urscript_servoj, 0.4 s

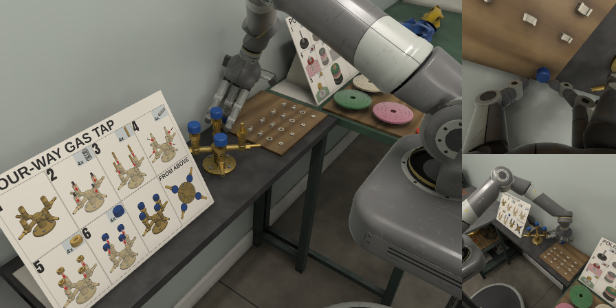R joints -7 59 -46 90 -91 -62 17, 695 -205 59, 28 13 -95, -34 94 3, 39, tips 0 -32 176, 30 125 157, 0 30 178, -30 125 157. Torso joints 758. Base. Camera 8 666 727, 49 -62 -61, -79 -62 0
servoj([-0.1304, 1.0372, -0.8022, 1.5655, -1.5795, -1.0758, 0.3031])
rq_move(190)
set_thumb([0.000, -0.032, 0.176])
set_index([0.030, 0.125, 0.157])
set_middle([0.000, 0.030, 0.178])
set_ring([-0.030, 0.125, 0.157])
set_torso([0.758])
set_base([0.000, 0.000, 0.0000])

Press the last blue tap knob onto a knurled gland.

servoj([-0.1418, 1.0431, -0.7948, 1.5780, -1.5703, -1.0568, 0.2909])
rq_move(192)
set_thumb([0.000, -0.033, 0.176])
set_index([0.030, 0.126, 0.157])
set_base([0.000, 0.000, 0.0001])
